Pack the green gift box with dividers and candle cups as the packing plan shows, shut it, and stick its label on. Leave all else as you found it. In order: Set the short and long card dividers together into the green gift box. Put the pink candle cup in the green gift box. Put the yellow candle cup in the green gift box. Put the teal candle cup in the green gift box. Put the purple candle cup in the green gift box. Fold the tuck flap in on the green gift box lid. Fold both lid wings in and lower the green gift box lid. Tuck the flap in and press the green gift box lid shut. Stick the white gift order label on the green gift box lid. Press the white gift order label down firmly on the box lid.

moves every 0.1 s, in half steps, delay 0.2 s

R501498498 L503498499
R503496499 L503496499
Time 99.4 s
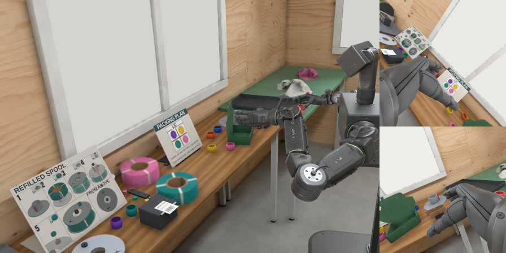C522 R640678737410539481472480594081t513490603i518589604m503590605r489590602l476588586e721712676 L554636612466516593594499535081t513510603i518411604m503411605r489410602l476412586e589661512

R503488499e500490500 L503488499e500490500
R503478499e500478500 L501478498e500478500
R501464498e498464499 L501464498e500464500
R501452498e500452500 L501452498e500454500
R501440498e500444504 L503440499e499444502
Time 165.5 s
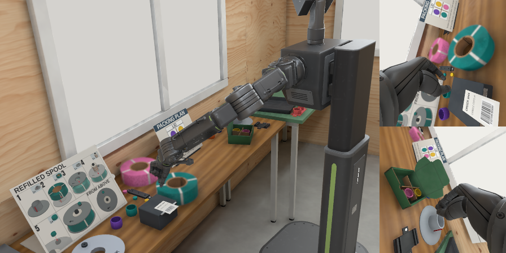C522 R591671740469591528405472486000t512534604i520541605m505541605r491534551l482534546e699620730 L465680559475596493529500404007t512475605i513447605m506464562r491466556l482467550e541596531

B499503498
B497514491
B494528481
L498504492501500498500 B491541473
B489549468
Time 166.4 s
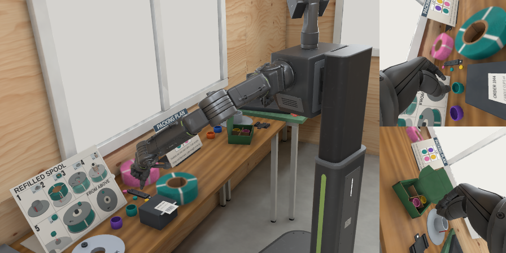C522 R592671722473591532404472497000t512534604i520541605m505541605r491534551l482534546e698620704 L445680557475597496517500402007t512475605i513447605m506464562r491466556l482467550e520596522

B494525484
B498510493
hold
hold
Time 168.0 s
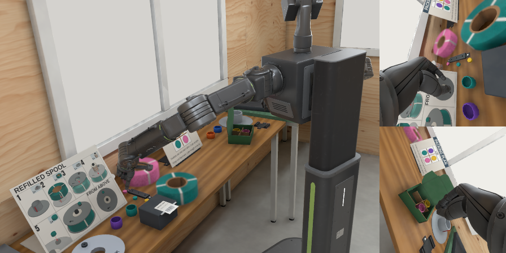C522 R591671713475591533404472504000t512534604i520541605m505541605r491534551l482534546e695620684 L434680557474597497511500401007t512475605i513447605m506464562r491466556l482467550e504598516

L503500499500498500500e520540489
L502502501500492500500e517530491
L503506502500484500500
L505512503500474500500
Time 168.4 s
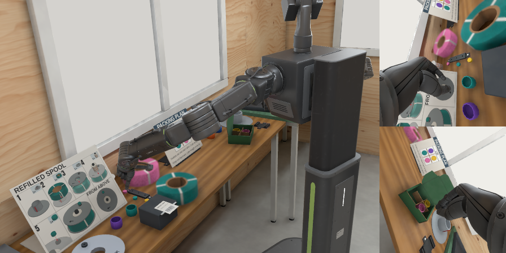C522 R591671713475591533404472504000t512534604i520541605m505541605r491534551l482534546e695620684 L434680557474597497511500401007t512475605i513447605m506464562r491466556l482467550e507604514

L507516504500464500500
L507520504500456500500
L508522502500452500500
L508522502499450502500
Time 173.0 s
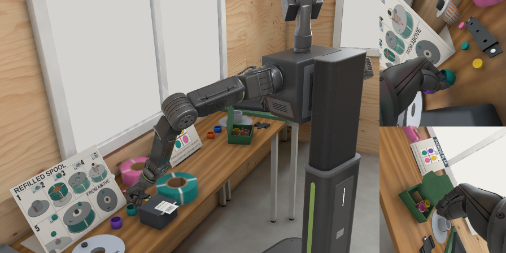C522 R591671713475591533404472504000t512534604i520541605m505541605r491534551l482534546e695620684 L439708561494597475597500477000t512468605i514456606m506464562r491466555l482467550e491602535

Lm500500497l500500498
hold
Li501508497m500500497r500500498l501499498
L503488499
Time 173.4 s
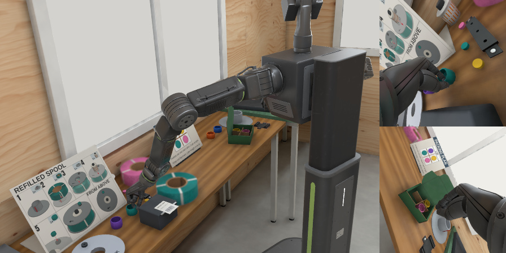C522 R591671713475591533404472504000t512534604i520541605m505541605r491534551l482534546e695620684 L439708561494597475597500477000t512466605i514454606m506463558r492467552l482467547e490602535

L503470499
L503444499m500499498r500499498l500500499
L501422498
Re500500500 L507408504500502500500e539470440
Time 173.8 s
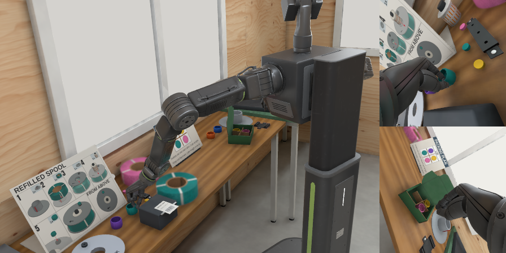C522 R591671713475591533404472504000t512534604i520541605m505541605r491534551l482534546e695620684 L439705561494597475597500477000t512466605i514454606m506463556r492466550l483466545e491602533

L517402519500504500500
L536416542500510500500
L560440569500516500500
L579468592500522500500
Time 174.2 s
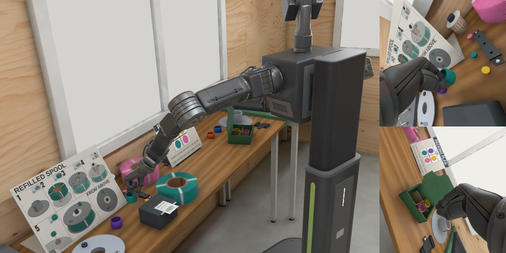C522 R591671713475591533404472504000t512534604i520541605m505541605r491534551l482534546e695620684 L440692563494597475597500476000t512466605i514454606m506462554r492466549l482466544e497598524

L591484603500526500500
L594492609500528500500
L596496610500528500500
L596496610501526498500
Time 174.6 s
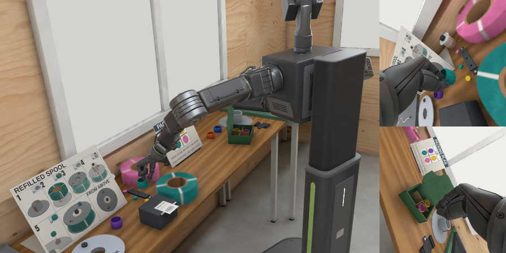C522 R591671713475591533404472504000t512534604i520541605m505541605r491534551l482534546e695620684 L452686577490596475593500464000t512466605i514454606m506462554r492466549l482466544e498596523

L597498611501526498500
L597498611501526498500
L597498611500528500500
L597498611500528500500e457528591
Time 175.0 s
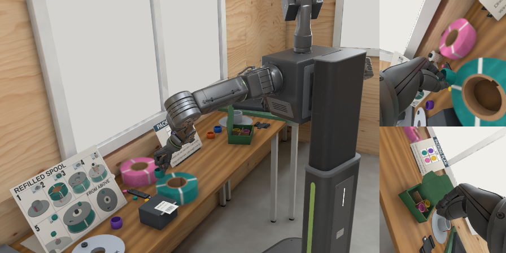C522 R591671713475591533404472504000t512534604i520541605m505541605r491534551l482534546e695620684 L467686594487596477587500451000t512466605i514454606m506462554r492466549l482466544e493599529

L597498609500528500500e459526603
L596498610501526498500e463528613
L596498610501526498500
L596498610500526500500
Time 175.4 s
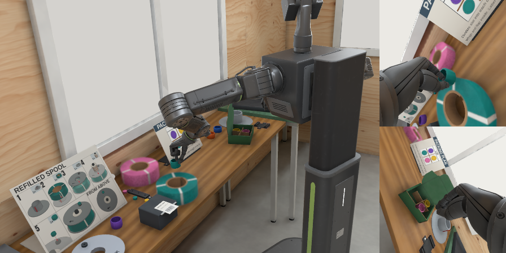C522 R591671713475591533404472504000t512534604i520541605m505541605r491534551l482534546e695620684 L482686612484596479579500439000t512466605i514454606m506462554r492466549l482466544e487604543

L596498610500528500500e484528632
L598498610501528498500e489502655
L596498610503528499500e498478672
L594500609502526501500e510474674
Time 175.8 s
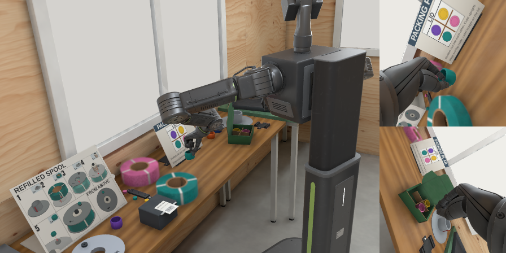C522 R591671713475591533404472504000t512534604i520541605m505541605r491534551l482534546e695620684 L497686630481596481569500428000t512466605i514454606m506462554r492466549l482466544e483609562

L594500609500526500500e526484663
L595500608500526500500e538496646
L595502608500528500500e547506631
L595504608500528500500e554514619
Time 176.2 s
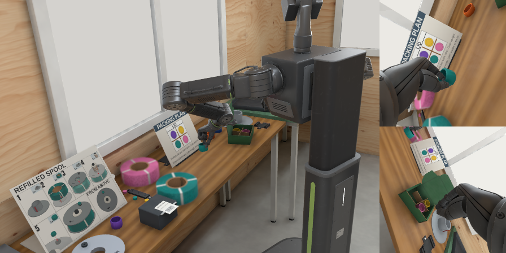C522 R591671713475591533404472504000t512534604i520541605m505541605r491534551l482534546e695620684 L512686648479596484558500419000t512466605i514454606m506462554r492466549l482466544e484607589

L597504609501528498500e561514611
L597506609501526498500e566518602
L596506610503526499500e570516595
L595508608503526499500e574518589
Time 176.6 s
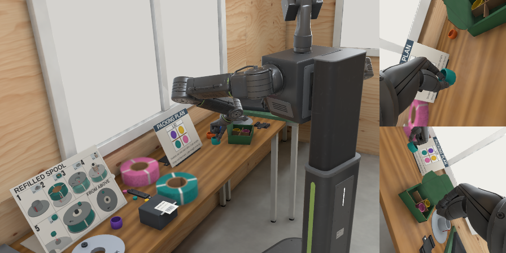C522 R591671713475591533404472504000t512534604i520541605m505541605r491534551l482534546e695620684 L527687665476596487545499411000t512466605i514454606m506462554r492466549l482466544e492608609

L595510608503528499500e579520583
L595512608501528498500e582522575
L594512609501528498500e588520571
L590512607501526498500t502492497i501507498r500499499l500499499e590522564
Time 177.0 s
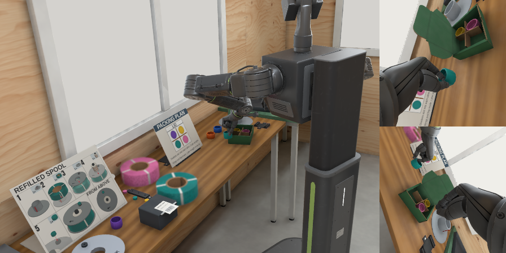C522 R591671713475591533404472504000t512534604i520541605m505541605r491534551l482534546e695620684 L542689683475596491532499405000t512466605i514454606m506462554r492466549l482466544e504611624

L588514604503526499500e590532552
L577512591503522499500e581546535
L563510571503518499500e567552520
L542508547503512499500e546544508
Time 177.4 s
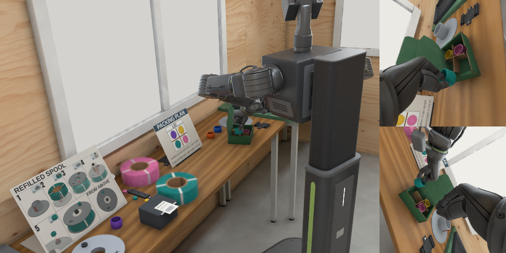C522 R591671713475591533404472504000t512534604i520541605m505541605r491534551l482534546e695620684 L557691700474596494518499402000t513465604i513453606m506462554r492465548l482465544e518614634

L520504525
L506502510
hold
hold
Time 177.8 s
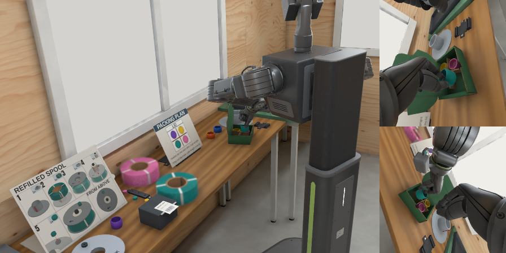C522 R591671713475591533404472504000t512534604i520541605m505541605r491534551l482534546e695620684 L564692708474597496512499401000t513465604i513453606m506462554r492465548l482465544e527621637

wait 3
L498498496
L496498495
hold
hold
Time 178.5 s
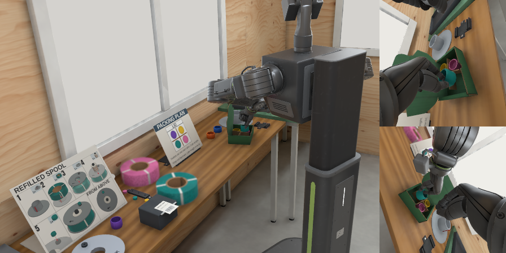C522 R591671713475591533404472504000t512534604i520541605m505541605r491534551l482534546e695620684 L564693708474597497512500401000t513465604i513453606m506462554r492465548l482465544e527621637

hold
hold
L500502500500494500500
L502506501500486500500e519520499
L504514505500480500500
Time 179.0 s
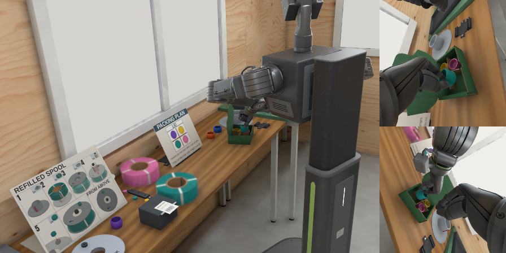C522 R591671713475591533404472504000t512534604i520541605m505541605r491534551l482534546e695620684 L563692708474597497512500401000t513465604i513453606m506462554r492465548l482465544e526621636

L504526505500480500500e536540498
L503538502500484500500e536548490
L503548499e534556485
L499552497e532556481
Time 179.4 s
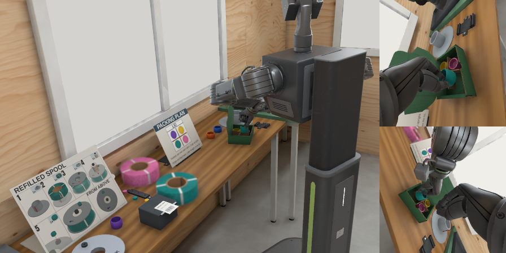C522 R591671713475591533404472504000t512534604i520541605m505541605r491534551l482534546e695620684 L564695709475597494520500402000t513465604i513453606m506462554r492465548l482465544e530625637

L499552497e530552480
L499542497e526544483
L500532496e521534487
L500518496
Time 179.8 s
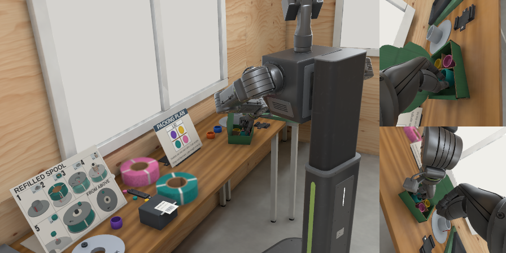C522 R591671713475591533404472504000t512534604i520541605m505541605r491534551l482534546e695620684 L564702709475597493524499403000t513465604i513453606m506462554r492465548l482465544e535633634

L499510497
hold
hold
hold
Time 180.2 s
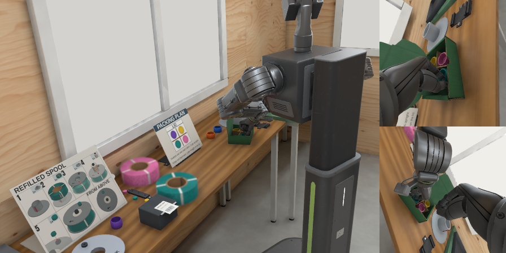C522 R591671713475591533404472504000t512534604i520541605m505541605r491534551l482534546e695620684 L564707709475597493524499403000t513465604i513453606m506462554r492465548l482465544e537637632

L499498497t501495498i501506498
Lt500498499i500502499
Lt500501500i500499500
Lt500501500i500498500
Lt500501500i500498500
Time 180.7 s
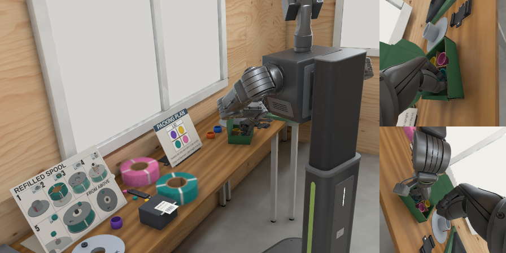C522 R591671713475591533404472504000t512534604i520541605m505541605r491534551l482534546e695620684 L564707709475597493524500403000t513466604i513453606m506462554r492465548l482465544e537637632

Lt500502500i499497500
Lt500503500
Li500498500m500500502r500500502l500500501
Lt500502500i500500499r500501504l500500503
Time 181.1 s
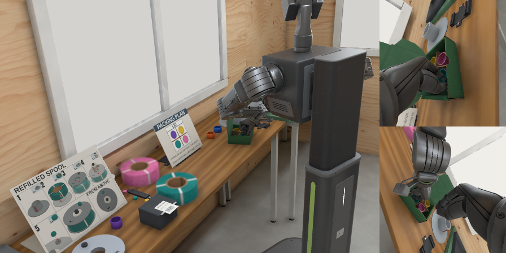C522 R591671713475591533404472504000t512534604i520541605m505541605r491534551l482534546e695620684 L564707709475597493524500403000t513468604i513450606m506462554r492465548l482465544e537637632

Lm500502504r500501503
Li500501500m500500503l500502504
Lm500500502r500500502
Lm499500502
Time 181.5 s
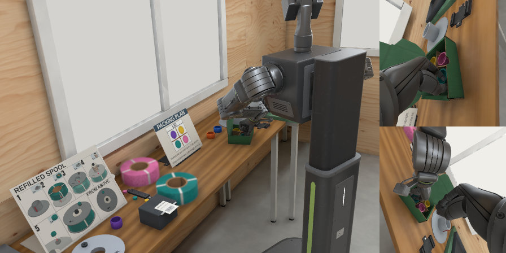C522 R591671713475591533404472504000t512534604i520541605m505541605r491534551l482534546e695620684 L564707709475597493524500403002t512470604i513450605m506464558r492466551l482465546e537637632

Lm499500502l501500501
Lr500500502l501500501
Lm500500502
Ll500500501
L499494497t500503500i500498500r500500501
L499478497t500504500i499497500m500500501e495502497
L499456497e487500495
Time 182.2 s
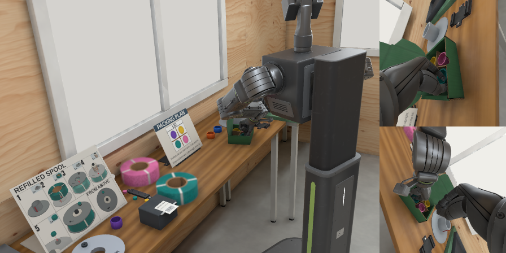C522 R591671713475591533404472504000t512534604i520541605m505541605r491534551l482534546e695620684 L564707709475597493524500403001t512471604i513450606m505463561r492466555l482467550e537637632

L501432498i500498500
L498414496
L489404487
L479406472499496502500e443466495
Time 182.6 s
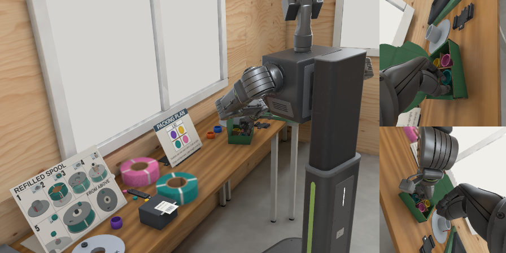C522 R591671713475591533404472504000t512534604i520541605m505541605r491534551l482534546e695620684 L564702709475597493524500403006t512474604i513448606m505463562r492466555l482467550e535637631

L456430445499494502500e419446493
L435460416498490503500e401424487
L417488395498486503500e395412479
L407502384495484504500e400412470
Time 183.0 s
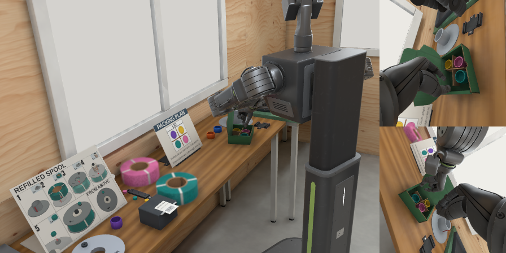C522 R591671713475591533404472504000t512534604i520541605m505541605r491534551l482534546e695620684 L561688706475597494525500403007t512474604i513447606m505463562r492466555l482467550e526632631

L405508381494484503500e409420461
L405508381494484503500e417432452
L405508381495484501500e424442444
L405506381496484502500e429448438
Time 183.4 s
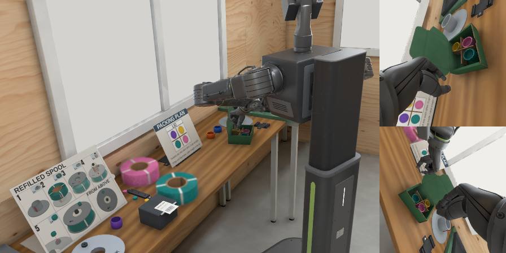C522 R591671713475591533404472504000t512534604i520541605m505541605r491534551l482534546e695620684 L548686690473596491532500405007t512474604i513447606m505463562r492466555l482467550e510619627

L406506379496484502500e432452431
L406504379496484502500e437460422
L408504380496484502500e438468411
L407502382495484504500e441474402
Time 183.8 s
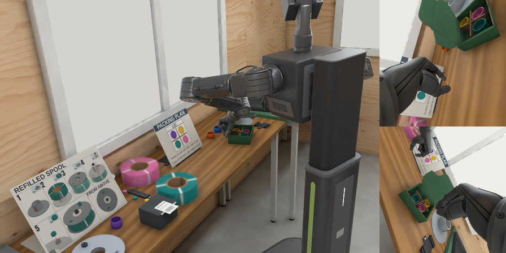C522 R591671713475591533404472504000t512534604i520541605m505541605r491534551l482534546e695620684 L533687672473595488539500408007t512474604i513447606m505463562r492466555l482467550e498610617

L407502382495484504500e446478393
L408502380495484504500e451478384
L407502382496484502500e460478380
L408502383496484502500e466480367
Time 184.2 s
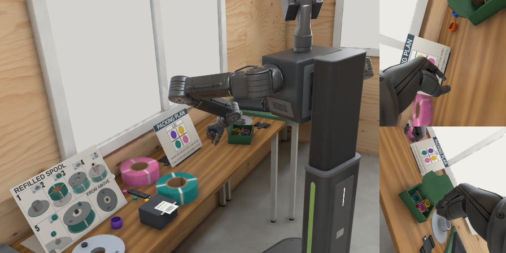C522 R591671713475591533404472504000t512534604i520541605m505541605r491534551l482534546e695620684 L518688653472595484547499411007t512474604i513447606m505463562r492466555l482467550e488606602

L410502384498484503500e475494347
L410500384498486503500e490508328
L411500382498486503500e508516318
L408500383497486505500e523514319
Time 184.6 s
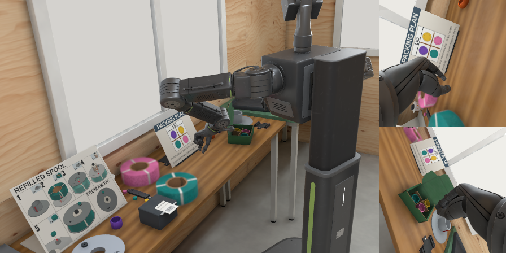C522 R591671713475591533404472504000t512534604i520541605m505541605r491534551l482534546e695620684 L503688635473594480554498416007t512474604i513447606m505463562r492466555l482467550e482603581

L408502383497484505500
L407502382497484505500
L407502382497486505500
L408504383497486505500
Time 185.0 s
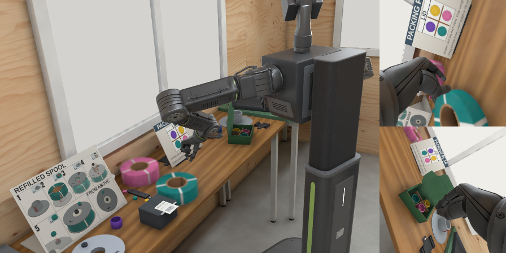C522 R591671713475591533404472504000t512534604i520541605m505541605r491534551l482534546e695620684 L489688617473594477560498420007t512474604i513447606m505463562r492466555l482467550e484605553

L408506383497486505500
L410508384498486503500
L410510384498486503500
L410512384498484503500
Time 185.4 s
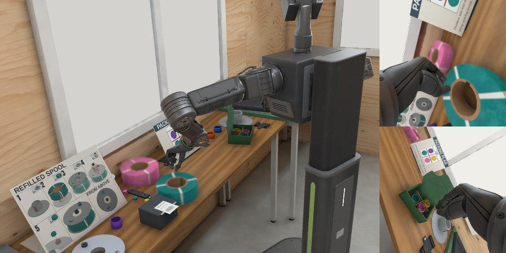C522 R591671713475591533404472504000t512534604i520541605m505541605r491534551l482534546e695620684 L474689599473592474566498425007t512474604i513447606m505463562r492466555l482467550e491601534

L409512385498484503500
L409514385498484503500
L410516384497486505500
L412516385497486505500
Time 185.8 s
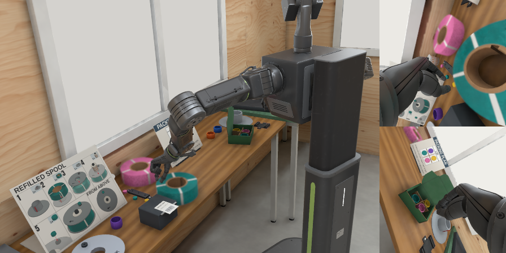C522 R591671713475591533404472504000t512534604i520541605m505541605r491534551l482534546e695620684 L459691581474592471572499431007t512474604i513447606m505463562r492466555l482467550e497598524

L412518385497486505500
L413520387498486503500
L415520391498486503500
L420520399498486503500
